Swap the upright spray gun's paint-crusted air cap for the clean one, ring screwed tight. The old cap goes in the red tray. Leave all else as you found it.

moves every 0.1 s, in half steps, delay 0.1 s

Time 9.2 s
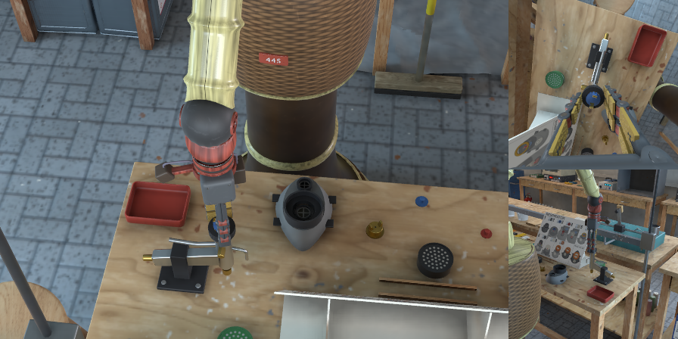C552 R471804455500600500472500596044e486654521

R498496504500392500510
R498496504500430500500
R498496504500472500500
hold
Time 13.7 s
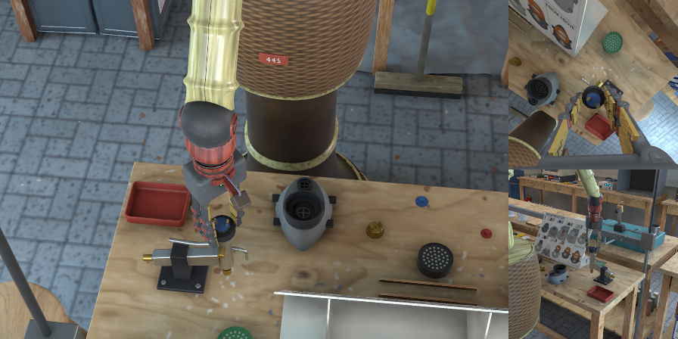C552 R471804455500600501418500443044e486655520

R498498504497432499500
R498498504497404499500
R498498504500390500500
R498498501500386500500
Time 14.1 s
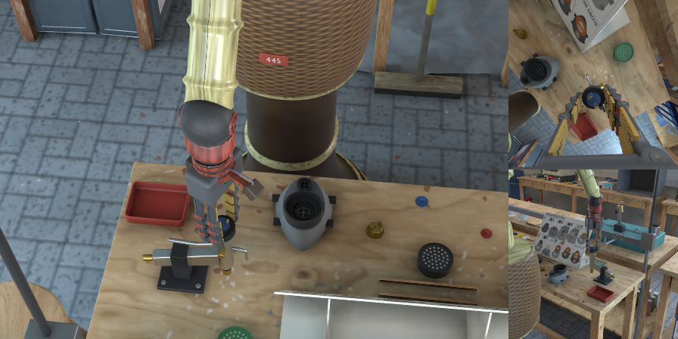C552 R471804455500600500451500413044e486655521

R498498501498386501500
R498498501498386501500
R498498501499386498500
R498498501499386498500
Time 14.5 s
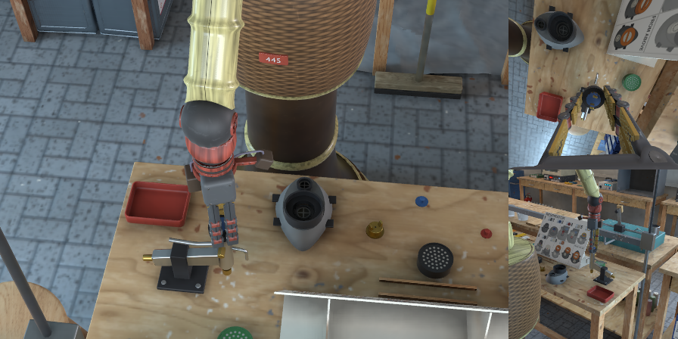C552 R471804455500600500530501404044e486655521

R498498501497386499500
R498498501497386499500
R498498501499388498500
R498498501499388498500
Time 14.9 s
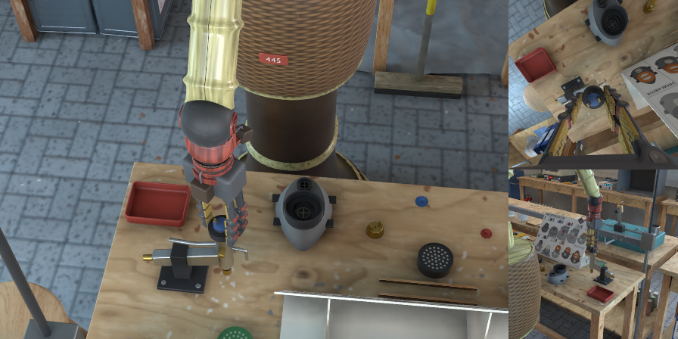C552 R471804455500600500590501456044e486655521

R501498502499386498500
R501498502499386498500
R501498502499386498500
R501498502499386498500
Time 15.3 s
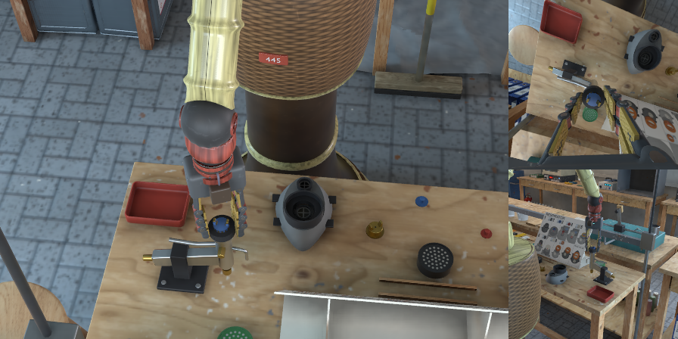C552 R471804455499600501594500535044e486655521

R501498502499386498500
R499498503499386498500
R499498503499386498500
R499498503500386500500
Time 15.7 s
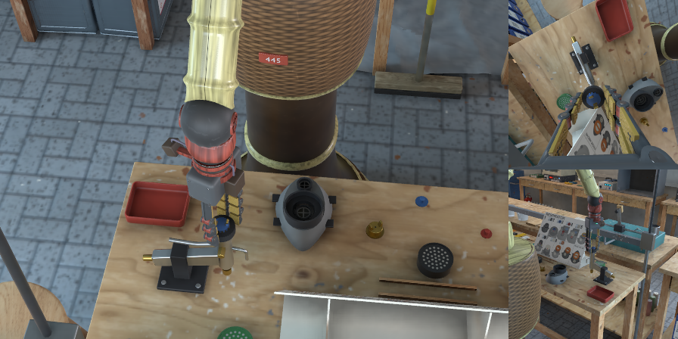C552 R471804455500600500539500592044e486655521

R500498504500386500500
R500498504500386500500
R500498504500386500500
R500498504500394500510
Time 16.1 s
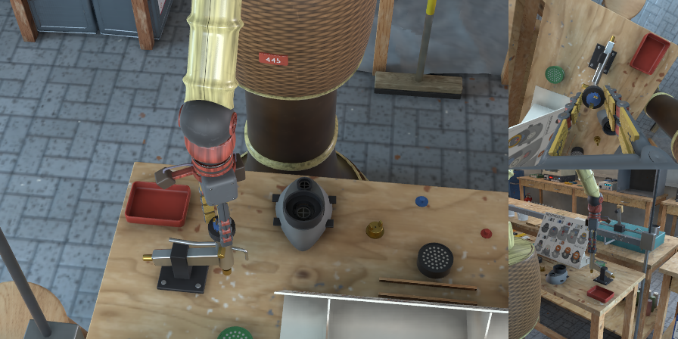C552 R471804455500600500460500592044e486655521

R500498504500432500500
hold
R499498503500496500500
hold
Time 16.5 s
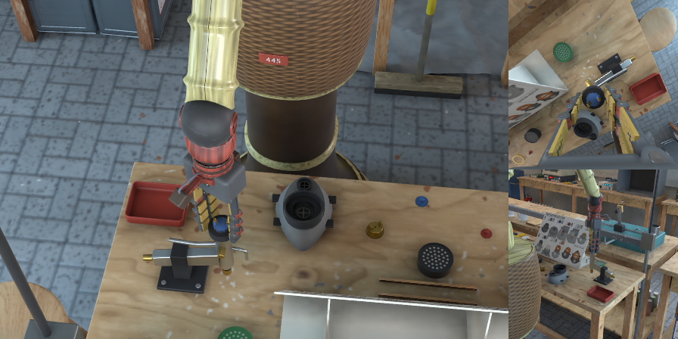C552 R471804455500600500420500560044e486655521

R499496503
R499496503499508498500
R498496501499546498500
R497496502500588500500
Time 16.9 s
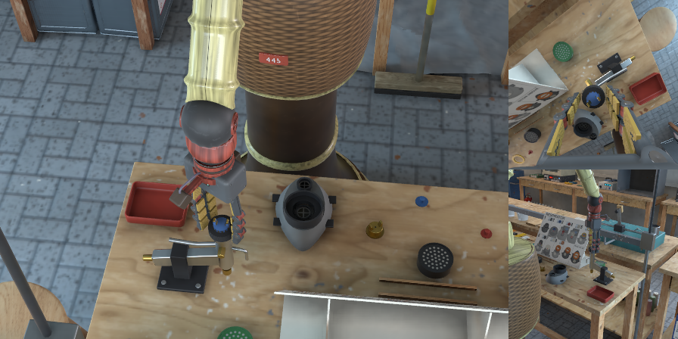C552 R472804455500600500421500562054e486655521

R497496502501610502500
R499496503500614500500
R499496503500616500500
R499496503500616500500
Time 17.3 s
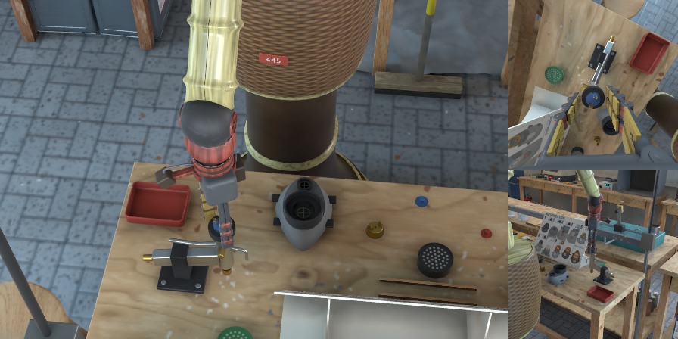C552 R471804455500600500480500598054e486655521

R498498501500614500500
R498498501500614500500
R498496504502616499500
R499496503502616499500
